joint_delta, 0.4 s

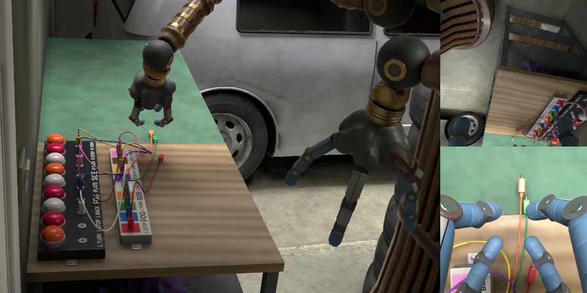R joints 55 95 -122 101 67 -85 -80, 639 -532 112, -3 -56 -83, -67 62 -40, 48, tips 0 -34 179, 34 0 179, 0 34 178, -34 0 179. L joints 99 97 -84 143 -74 78 102, 394 367 322, 5 -20 -98, 53 83 -15, 195, tips 0 110 179, 110 0 179, 0 -110 179, -110 0 179. Torso joints 448. Base. Camera 892 1336 885, -23 -88 -42, -97 21 10

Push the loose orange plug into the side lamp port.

R465464442491432469554499t500499500i500500500m500500500r500500500 L501500500501500500500500 B500500500
